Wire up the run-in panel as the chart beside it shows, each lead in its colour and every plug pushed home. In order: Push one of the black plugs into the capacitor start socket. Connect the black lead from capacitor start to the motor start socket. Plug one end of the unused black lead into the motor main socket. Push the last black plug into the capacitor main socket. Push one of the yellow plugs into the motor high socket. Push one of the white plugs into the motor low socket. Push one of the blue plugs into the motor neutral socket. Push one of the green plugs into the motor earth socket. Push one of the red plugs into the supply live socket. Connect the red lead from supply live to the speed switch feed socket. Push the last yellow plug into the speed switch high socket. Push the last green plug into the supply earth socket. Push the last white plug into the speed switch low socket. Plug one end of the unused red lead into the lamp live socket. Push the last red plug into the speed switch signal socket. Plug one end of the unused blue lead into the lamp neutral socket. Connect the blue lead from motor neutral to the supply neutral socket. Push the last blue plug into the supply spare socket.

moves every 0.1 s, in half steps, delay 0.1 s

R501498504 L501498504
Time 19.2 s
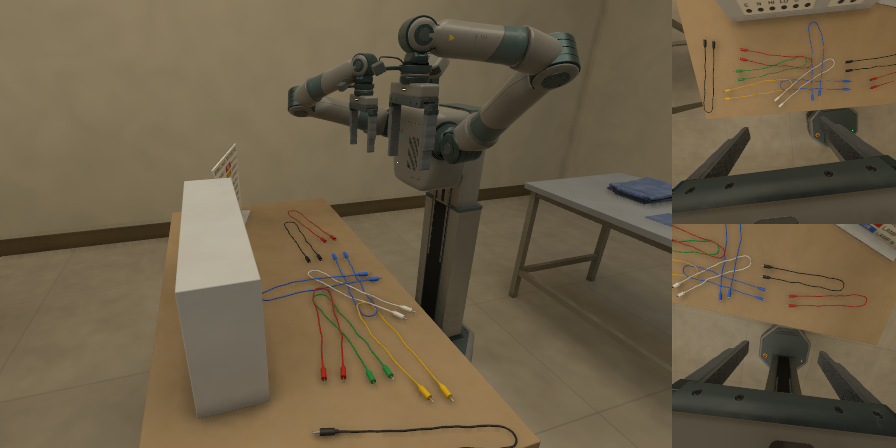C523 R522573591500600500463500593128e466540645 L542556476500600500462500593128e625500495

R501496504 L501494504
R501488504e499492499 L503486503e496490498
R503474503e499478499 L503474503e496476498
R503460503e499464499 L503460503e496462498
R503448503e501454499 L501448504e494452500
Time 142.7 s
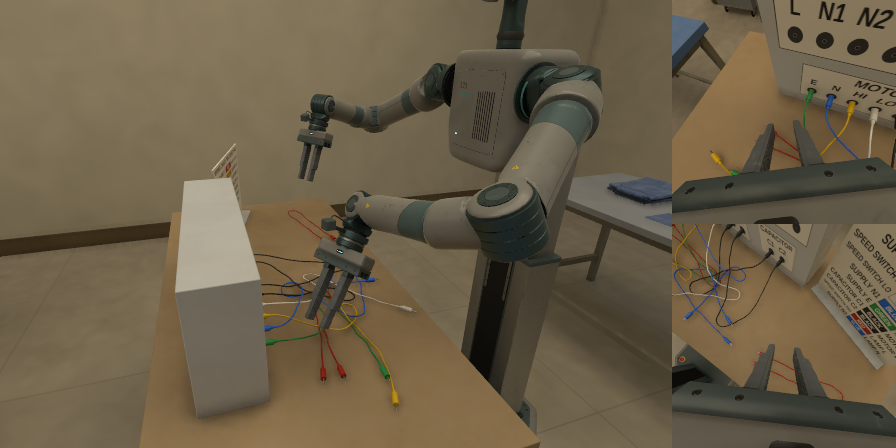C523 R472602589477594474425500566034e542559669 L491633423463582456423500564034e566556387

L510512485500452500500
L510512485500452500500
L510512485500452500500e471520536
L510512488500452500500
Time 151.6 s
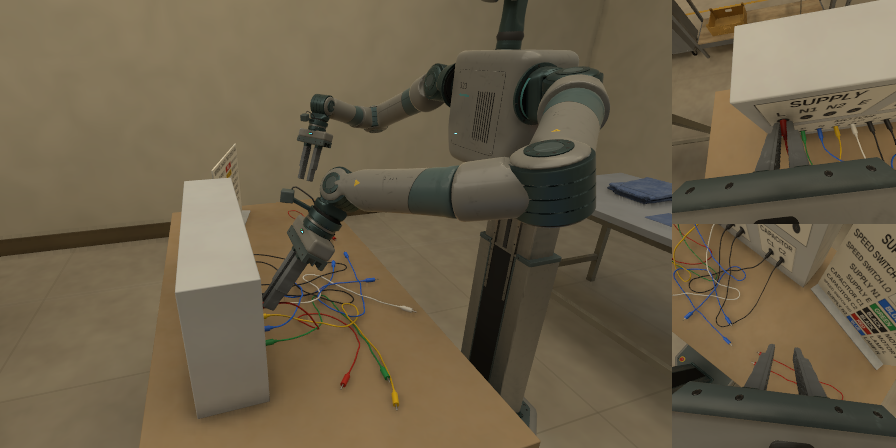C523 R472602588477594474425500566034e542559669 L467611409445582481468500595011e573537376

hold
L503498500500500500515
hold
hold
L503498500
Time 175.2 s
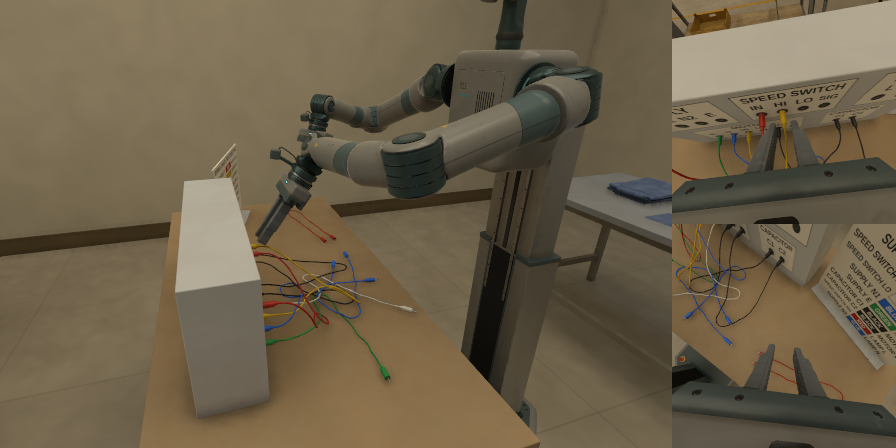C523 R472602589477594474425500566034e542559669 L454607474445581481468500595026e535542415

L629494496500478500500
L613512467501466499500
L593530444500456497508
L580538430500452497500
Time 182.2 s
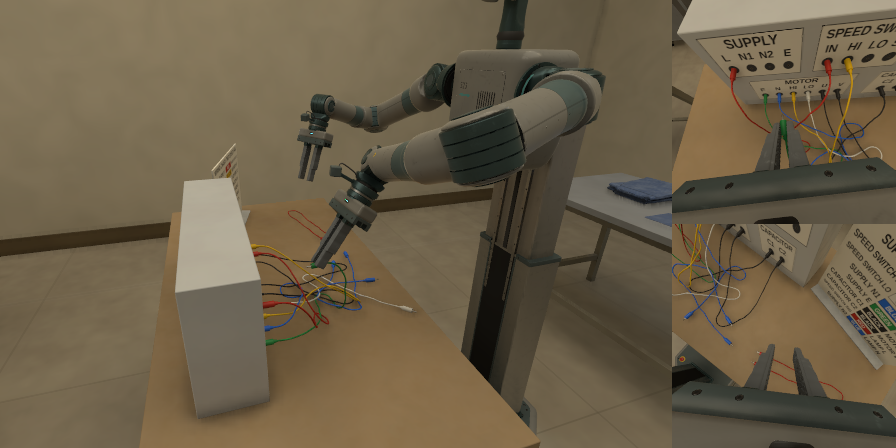C523 R473602589477594474425500566034e542559669 L488610448448582477461501592011e553527389

L388506469501508501500e480492519
L403504468
L424502473
L452498482
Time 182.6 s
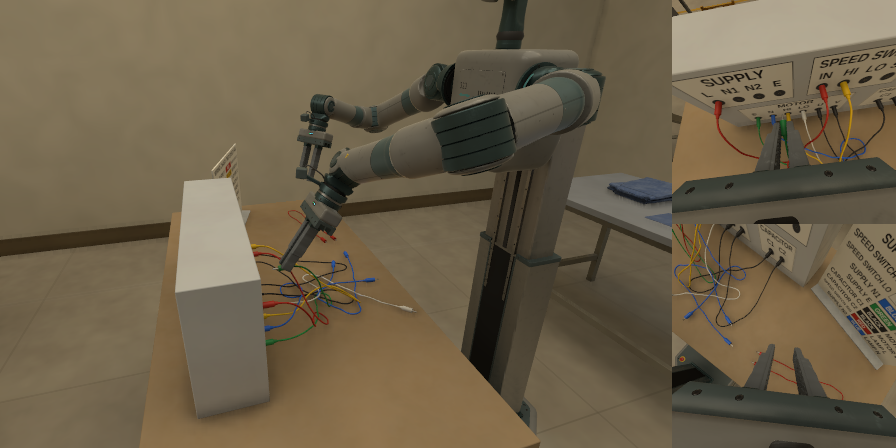C523 R472602589477594474425500566034e542559669 L469611445446582482468500595011e550524392

hold
hold
hold
hold
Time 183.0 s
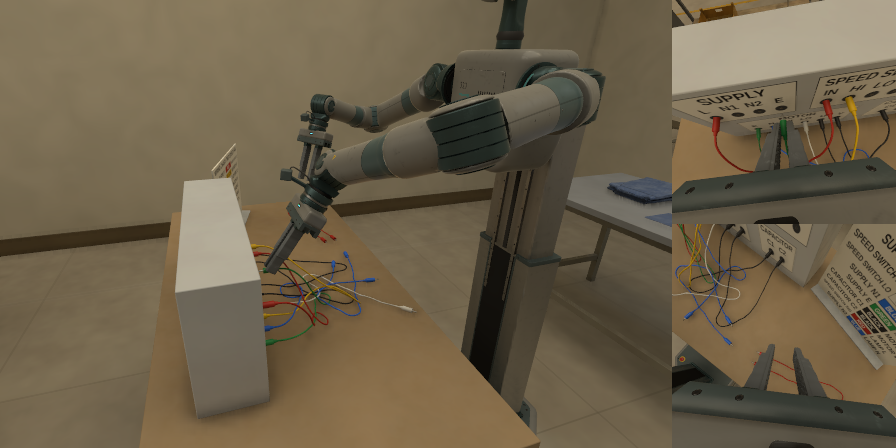C523 R472602589477594474425500566034e542559669 L463611442446582482468500595011e549525393

hold
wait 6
L499500496
L494500494
L489500494
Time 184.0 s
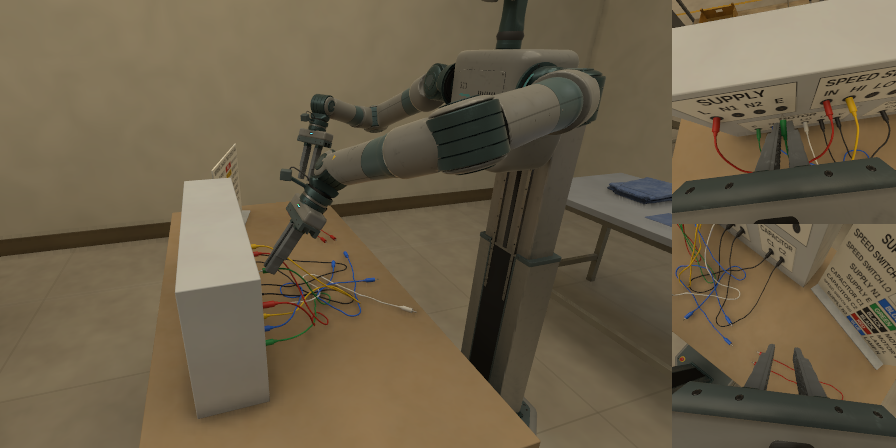C523 R472602589477594474425500566034e542559669 L462611442446582482468500595011e549525393

L486498494
L486498494
L487498495
L492498494
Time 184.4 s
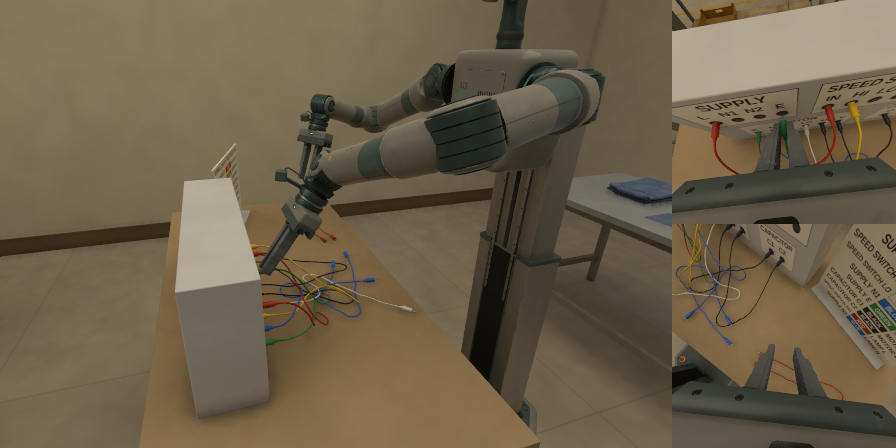C523 R472602589477594474425500566034e542559669 L460611441446582482468500595011e548525393

hold
L500498497
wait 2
L493498496
L485498493
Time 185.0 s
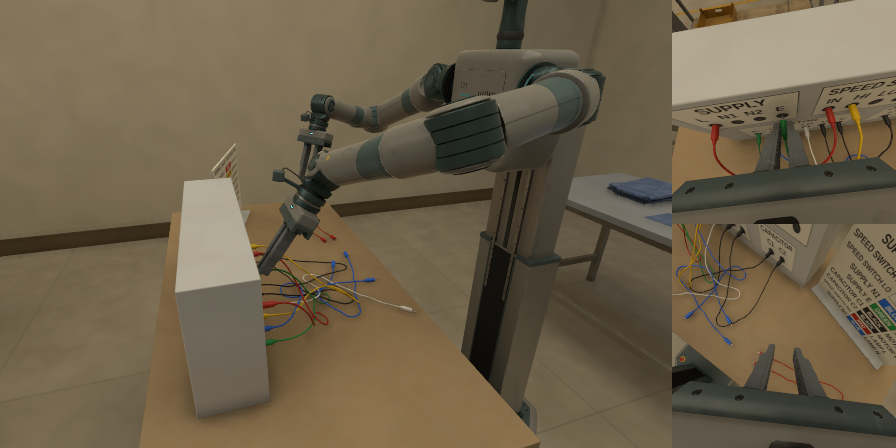C523 R473602589477594474425500566034e542559669 L459611441446582482468500595011e548525394

L479500490
L479500490e491494508
L482498490e493494507
Le496496504
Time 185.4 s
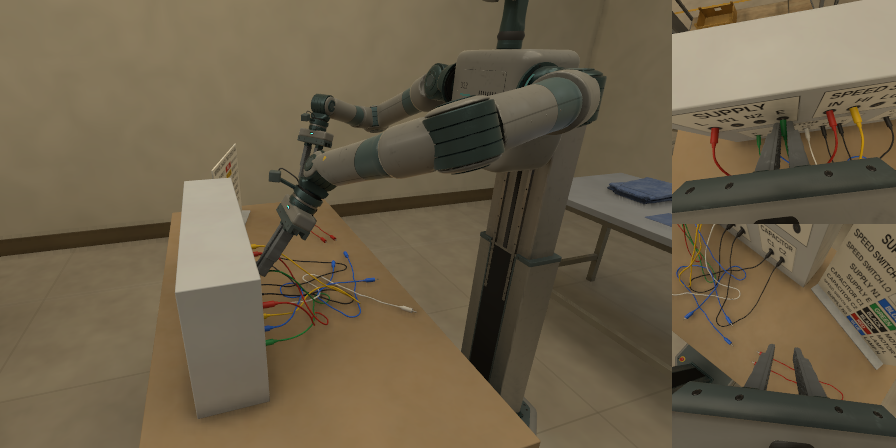C523 R473602589477594474425500566034e542559669 L457611441447583482468500595011e547525395

L494498494
L503498497
L504498499
hold
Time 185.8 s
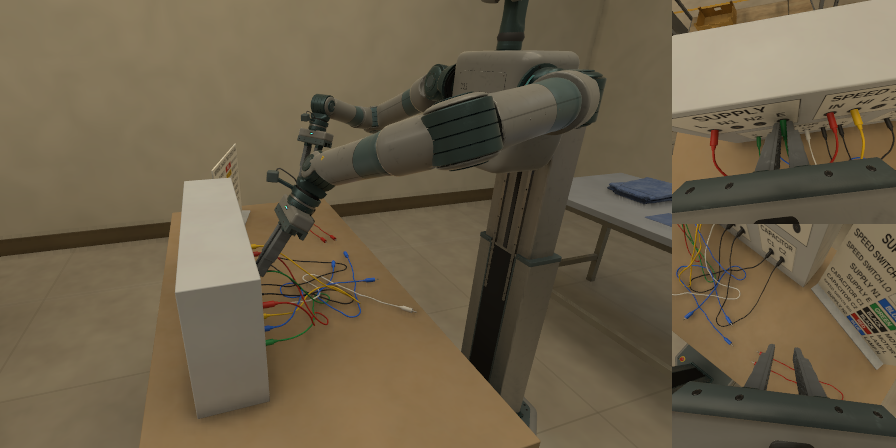C523 R473602589477594474425500566034e541560669 L457611440446583482468500595011e547524395

L504498499
hold
hold
L504498499500500500515
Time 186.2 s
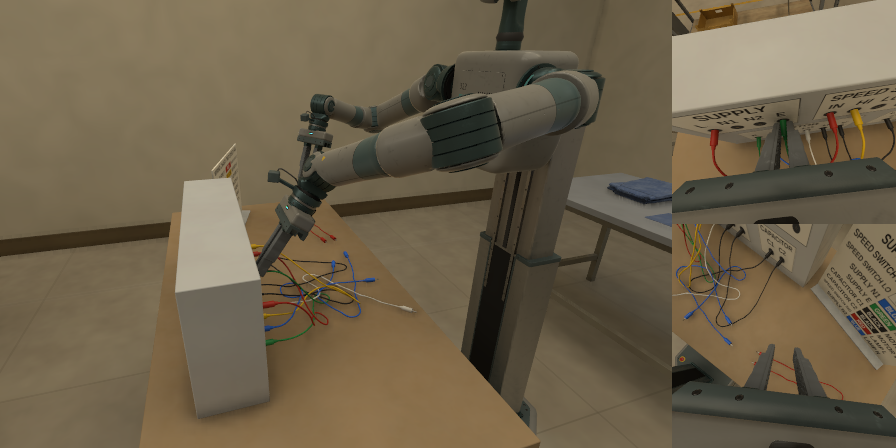C523 R472602589477594474425500566034e542560669 L457611440446582482468500595011e547524395

hold
hold
hold
R506500494500498500500 L513490502
R510502488500494500500 L530474508
